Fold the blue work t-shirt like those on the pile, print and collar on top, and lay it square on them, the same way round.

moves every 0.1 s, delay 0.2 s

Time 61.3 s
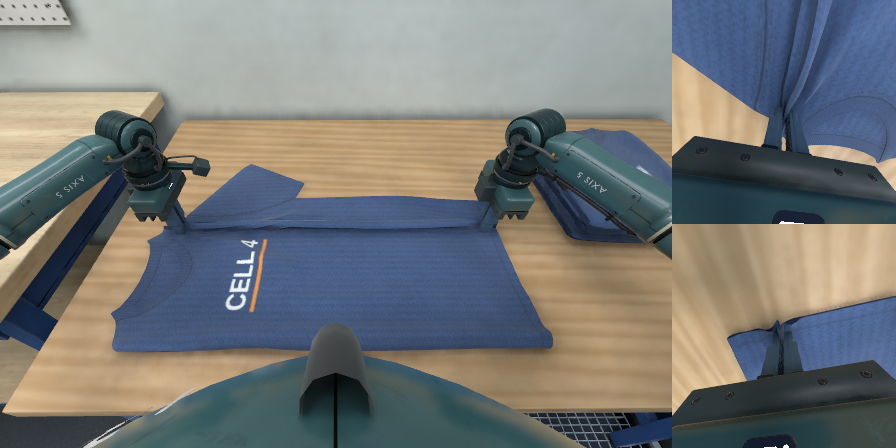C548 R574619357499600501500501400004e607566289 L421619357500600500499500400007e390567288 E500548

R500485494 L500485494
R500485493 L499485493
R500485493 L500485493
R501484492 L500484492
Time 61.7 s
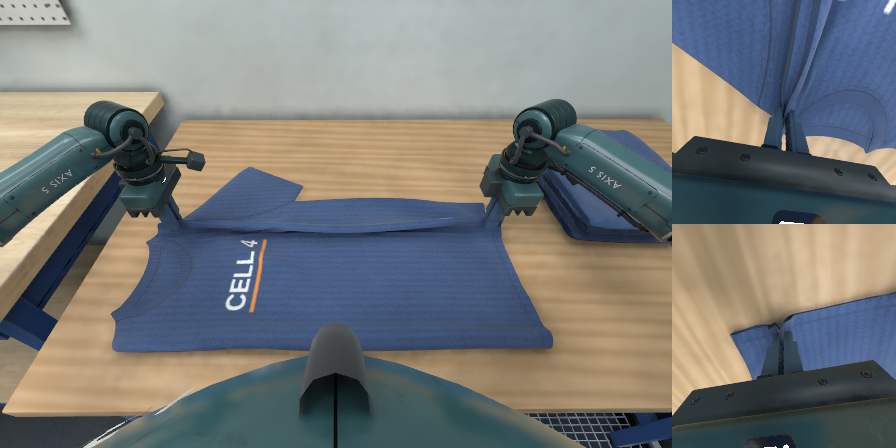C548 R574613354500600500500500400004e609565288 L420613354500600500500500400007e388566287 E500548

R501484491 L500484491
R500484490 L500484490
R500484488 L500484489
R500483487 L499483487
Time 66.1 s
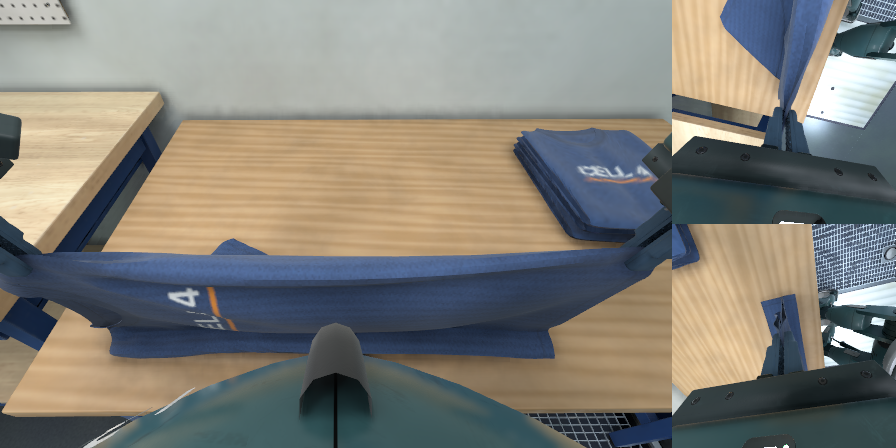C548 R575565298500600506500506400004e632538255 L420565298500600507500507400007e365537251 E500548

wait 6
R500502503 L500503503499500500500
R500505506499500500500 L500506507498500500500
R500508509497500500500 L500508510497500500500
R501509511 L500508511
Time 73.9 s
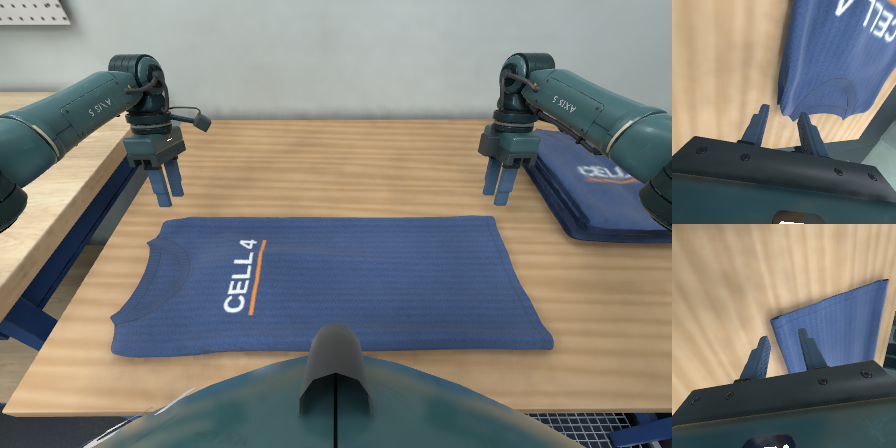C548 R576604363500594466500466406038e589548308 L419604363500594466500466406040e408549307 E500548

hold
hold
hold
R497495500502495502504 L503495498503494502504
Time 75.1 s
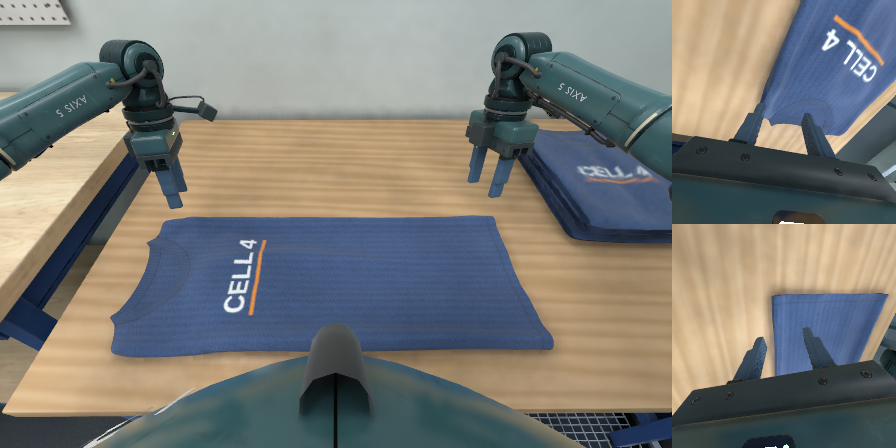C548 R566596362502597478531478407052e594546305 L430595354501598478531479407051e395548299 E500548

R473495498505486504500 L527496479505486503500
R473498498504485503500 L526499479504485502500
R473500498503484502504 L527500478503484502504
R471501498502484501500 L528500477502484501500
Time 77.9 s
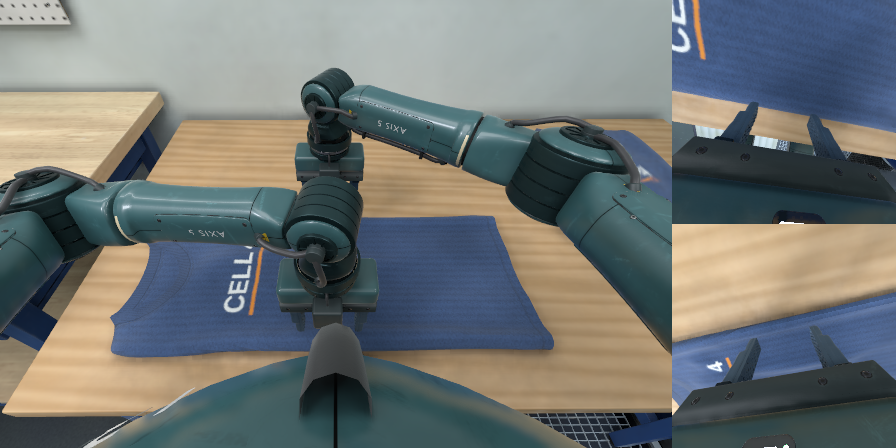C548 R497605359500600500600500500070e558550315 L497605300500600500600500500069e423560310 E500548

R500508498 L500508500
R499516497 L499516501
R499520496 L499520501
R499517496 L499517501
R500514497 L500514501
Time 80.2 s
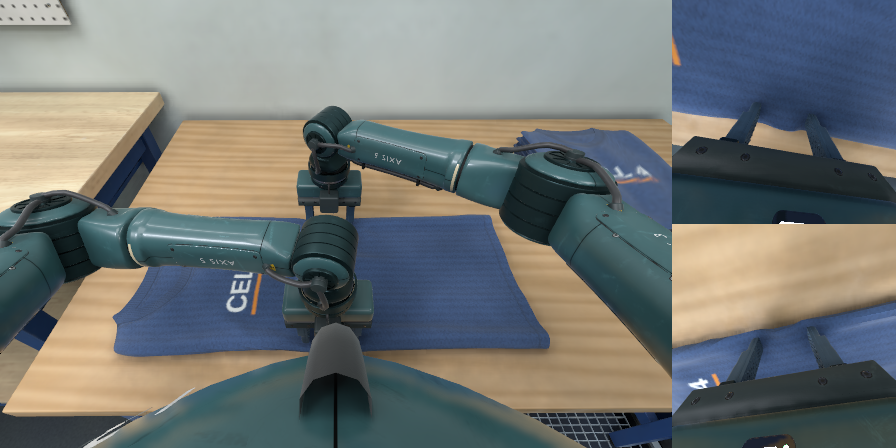C548 R496618357500600500600500500063e558556313 L497618301500600501600500500063e422566308 E500548

hold
L500502500
R500502500499500500492 L500502500500500500493
hold
hold
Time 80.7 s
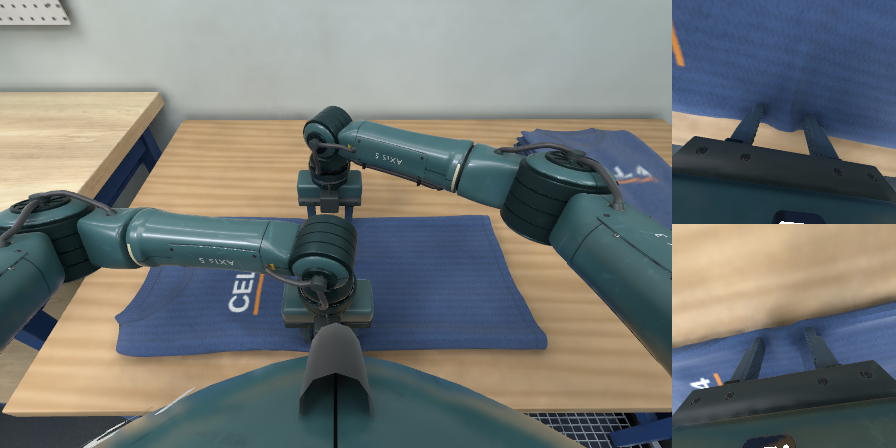C548 R496618357500600500600500500052e558556313 L496618301500600500600500500052e422566308 E500548

hold
R500502500500500500493 L500502500500500500492
hold
hold
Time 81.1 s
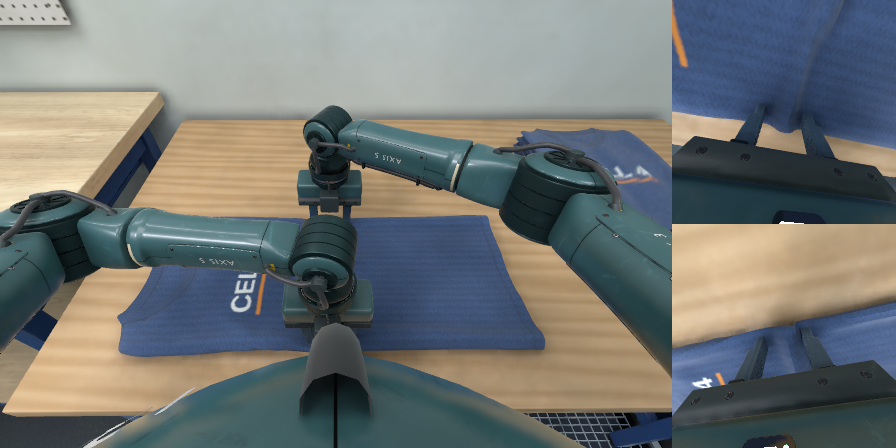C548 R496618357500600500600500500045e557556313 L496618301500600500600500500045e422566308 E500548

hold
R500502500500500500493 L500502500500500500493
hold
hold
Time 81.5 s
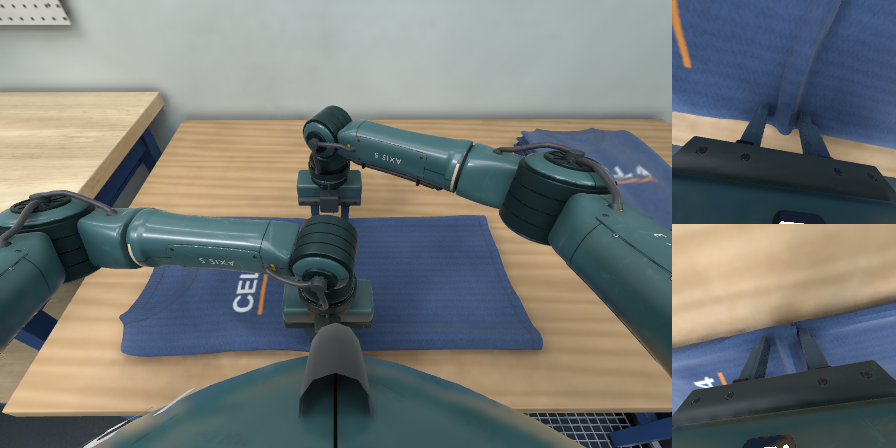C548 R496618357500600500600500500035e557556313 L497618301500600500600500500035e422566308 E500548

hold
R501502500500500500492 L500502499499500500492
hold
L499502500
hold
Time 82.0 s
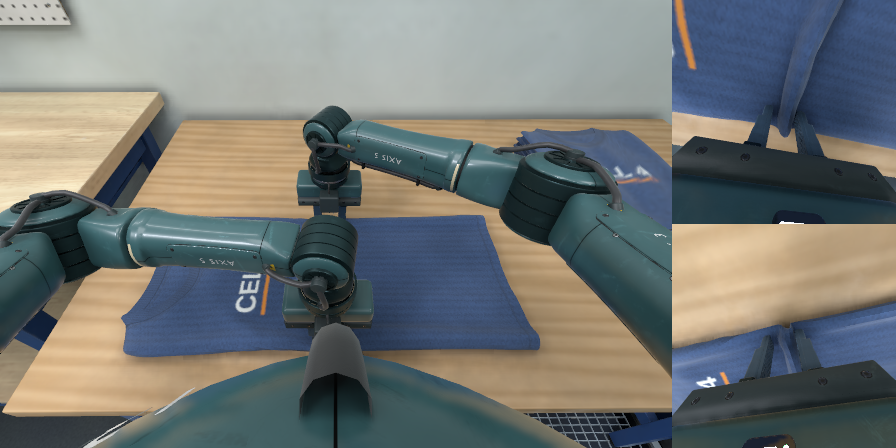C548 R496618357500600500600500500028e558556313 L497618301500600500600500500028e422566308 E500548

R500503500499500500493 L500502500500500500493
hold
hold
hold
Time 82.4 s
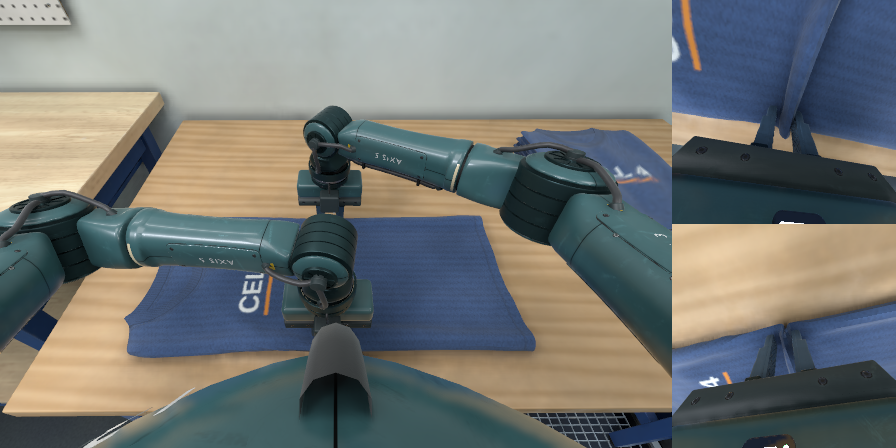C548 R496618357500600500600500500022e557556313 L497618301500600500600500500021e422566308 E500548

R500502500500500500491 L499502500500500500492
hold
hold
R501503500
R501503500500500499494 L500502500500499500494
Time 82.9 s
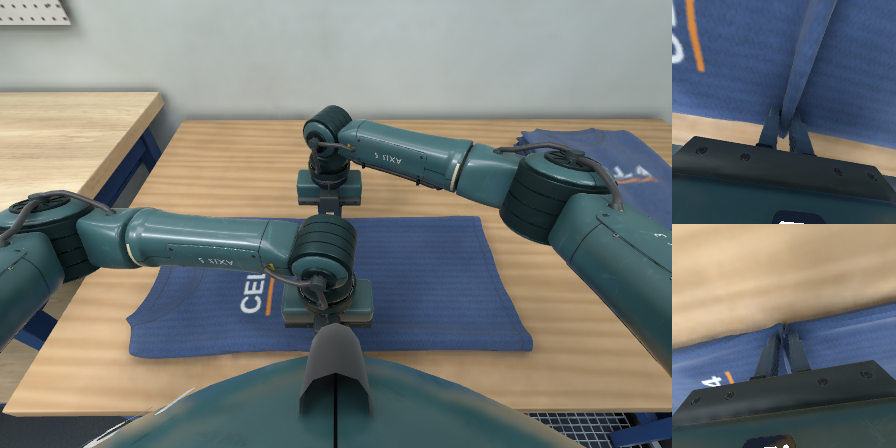C548 R496618357500600500600500500015e557556313 L496618301500600500600500500015e422566308 E500548

hold
hold
hold
R501503500500500500495 L500503500500500500494
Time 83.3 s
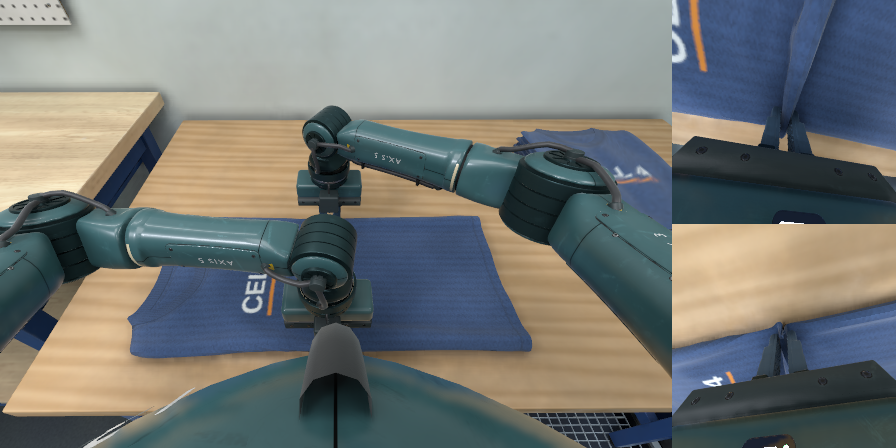C548 R496618357500600500600500500011e557556313 L497618301500600500600500500011e422566308 E500548

R501503500500500500495 L500503500500500500494
hold
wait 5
R500498500 L499498500
R500493500 L499493500
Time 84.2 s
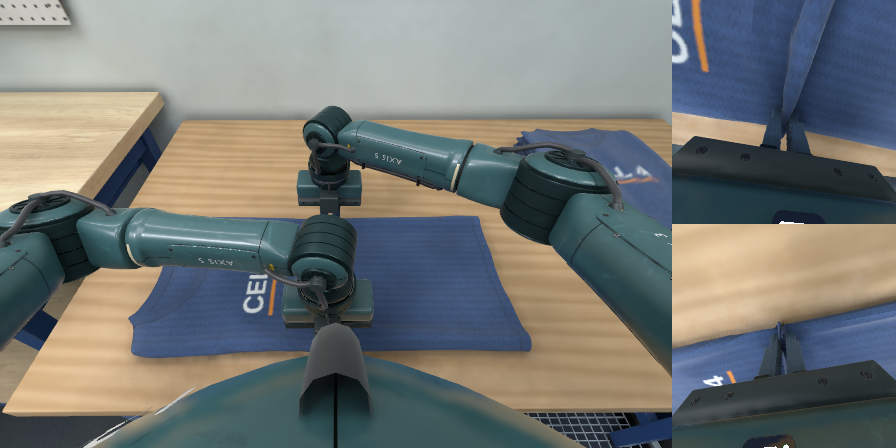C548 R496618357500600500600500500008e558556313 L497618301500600501600500500009e422566308 E500548

R500489501 L500489500
R500487500 L500487500
R500486500 L500486499
R500485500 L500486500
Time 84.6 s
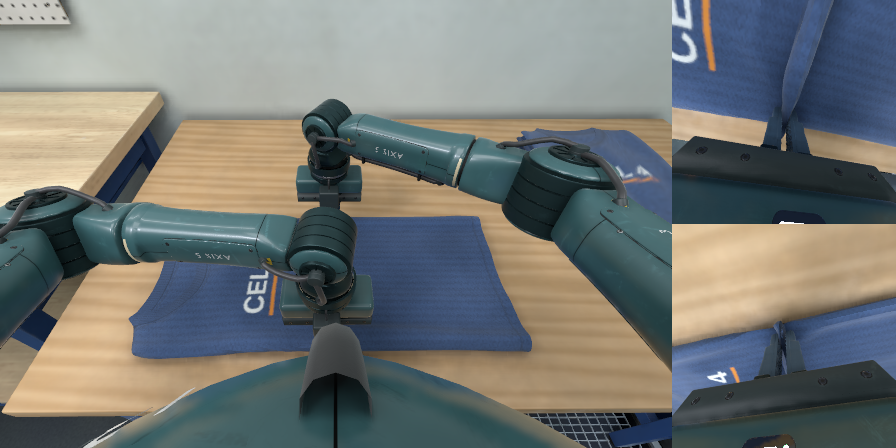C548 R496615357500600500600500500008e558555314 L496615301500600500600500501008e422565308 E500548

R500485500 L500485500
R500485500 L500485500
R500484500 L500484500
R500483500 L500483500
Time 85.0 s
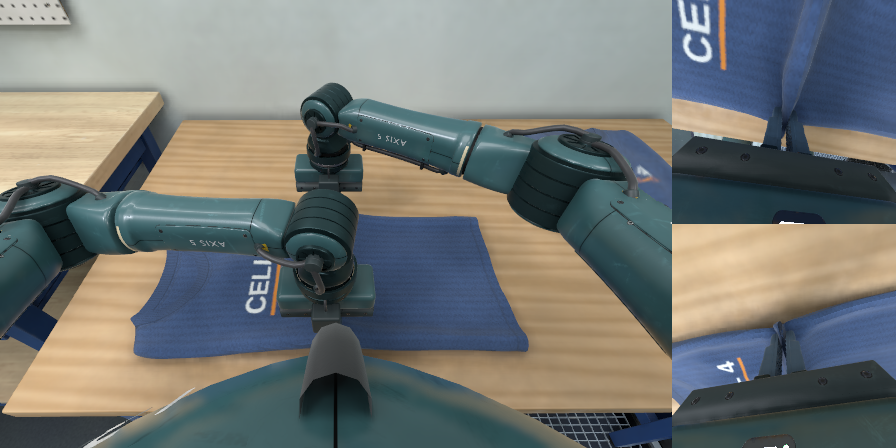C548 R496609357500600500600500500008e559552314 L496609301500600500600500501008e422562309 E500548

R500483500 L500483500499501501500
R500482501 L500483500e502482506
R500482500 L500483500e500475507
R500483500 L500482500e500479505
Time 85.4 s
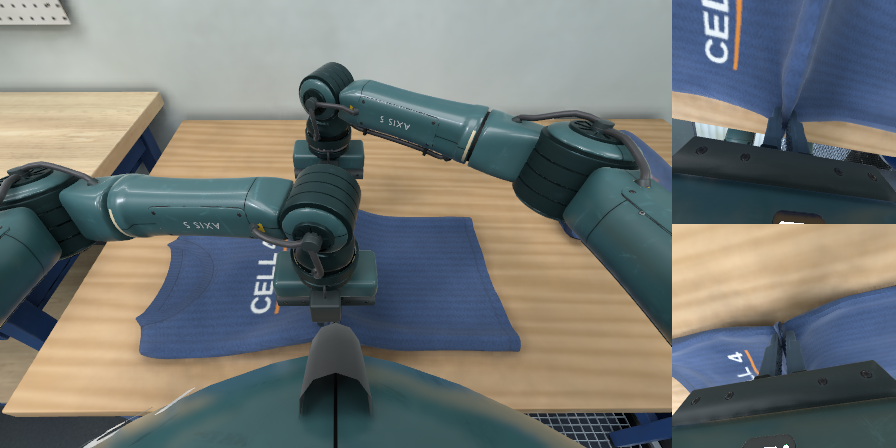C548 R497601357500600500600500500008e559548315 L496601301500600500600500500008e423557311 E500548

R500482500 L500482500
R500481501 L500482500
R499481500 L500481500e501483503
R500480500 L500480501e500475503
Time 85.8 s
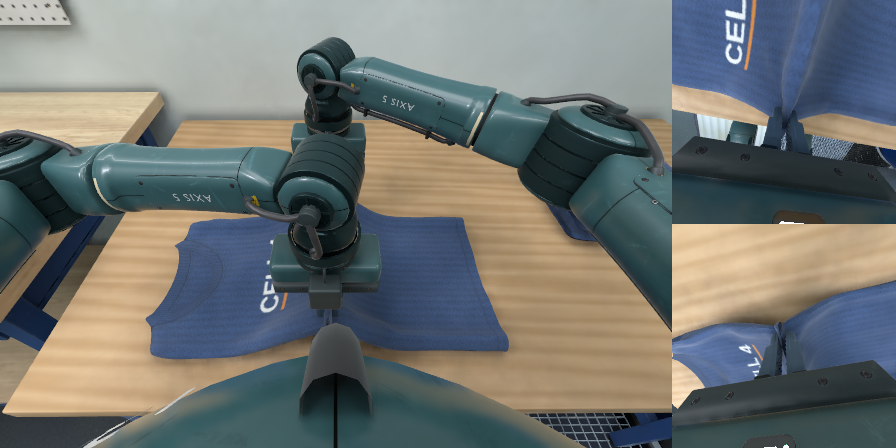C548 R497594357500600500600500500008e559545315 L496594301500600500600500500008e423551313 E500548

R500480500e497493502 L500480500e501476502
R500479501 L500480500
R500479501 L500479500
R500477501 L500477501e500480501
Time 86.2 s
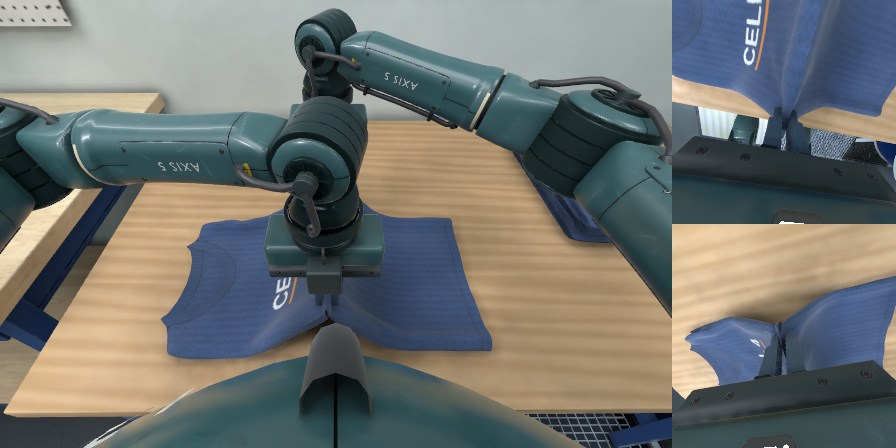C548 R496585357500600500600500500008e558540316 L496585301500600500600500500008e424541314 E500548

R500477500e499493500 L500477500e499473500
R500477500e498489500 L500477500e500474499
R500478500499500500500 L499477500e499482499
R500476501 L500476501e499479498
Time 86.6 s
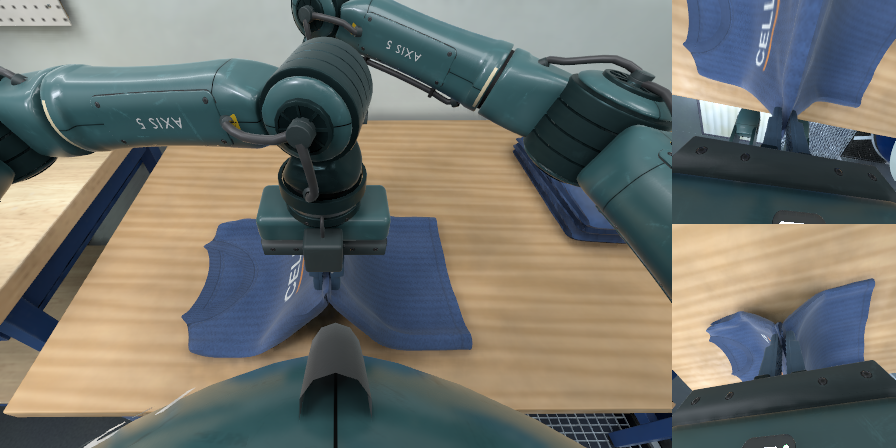C548 R497576357500600500600500500008e557536316 L496575301500600500600500500008e424532314 E500548

R499475500e497482499 L500476501e499473496
R500477500e498479498 L500477500e499476496
R500484500e499484498 L500485500
L500495500
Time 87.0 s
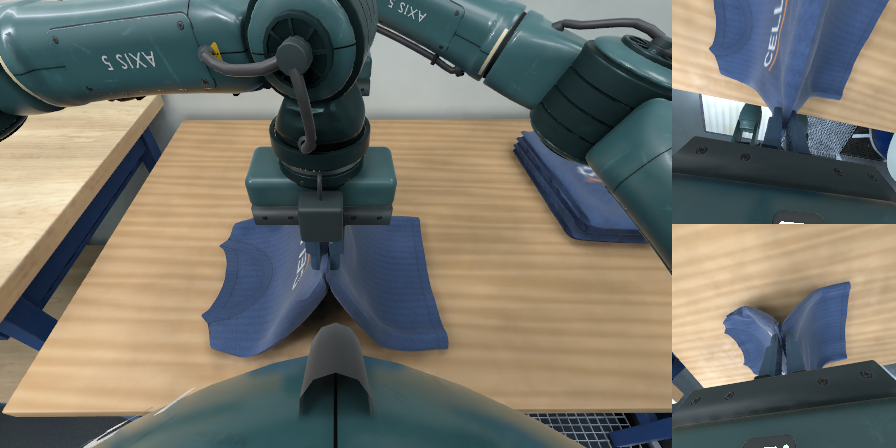C548 R496566357500600500600500500008e556528315 L496566301500600500600500500008e423523313 E500548

hold
hold
hold
hold
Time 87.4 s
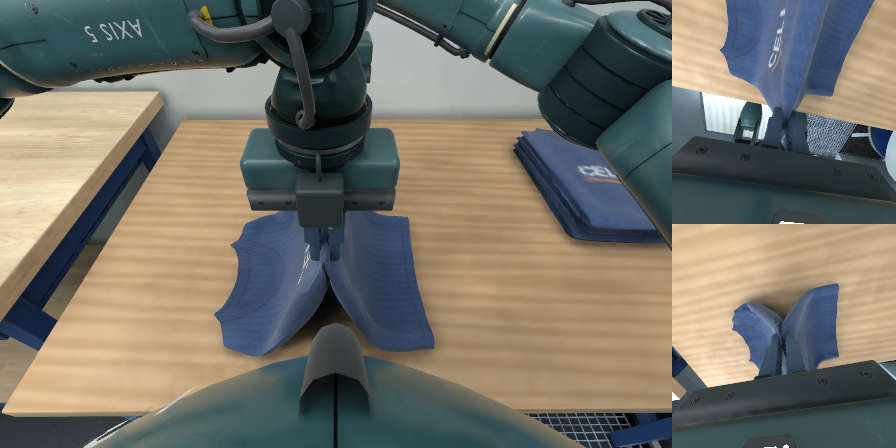C548 R496564357500600500600500500008e556527315 L496564301500600500600500500008e423522313 E500548

hold
L500500499
hold
hold
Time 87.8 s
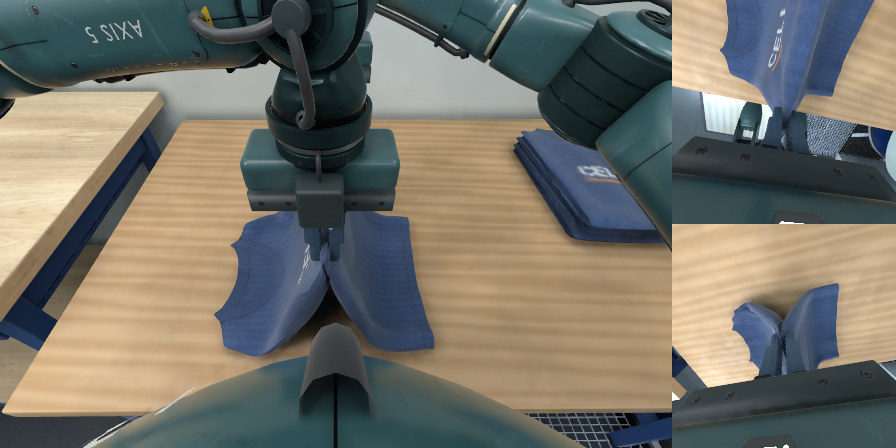C548 R496564357500600500600500500008e556527315 L496564301500600500600500500008e423522313 E500548

L500500500
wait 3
R500498500 L500498500
R500494500e501494500 L500494500e500494500
R500487500e501487500 L500487500e500487500
R500480500e501481500 L500481500e500481500
R500475500e500477500 L500476500e500477500
